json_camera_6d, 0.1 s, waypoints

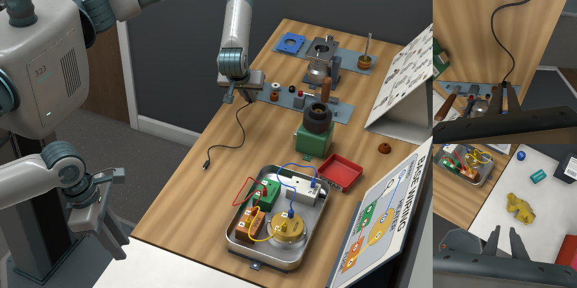R -202 219 1274, 31 70 64, -8 69 -72, 27. L 106 -144 1856, 24 29 92, -96 -9 28, 11. Base. Camera 1245, 0 -73 -69
{"right": {"position": [-0.202, 0.219, 1.274], "rotation": [0.946, -0.175, -0.272, -0.079, 0.690, -0.719], "gripper": 0.027}, "left": {"position": [0.106, -0.144, 1.856], "rotation": [-0.163, 0.952, -0.260, -0.956, -0.088, 0.279], "gripper": 0.011}, "base": [0.000, 0.000, 0.000]}

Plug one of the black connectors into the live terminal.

{"right": {"position": [-0.202, 0.220, 1.274], "rotation": [0.944, -0.175, -0.279, -0.087, 0.686, -0.722], "gripper": 0.027}, "left": {"position": [0.122, -0.113, 1.794], "rotation": [-0.026, 0.869, -0.494, -0.974, 0.088, 0.207], "gripper": 0.000}, "base": [0.000, 0.000, 0.000]}
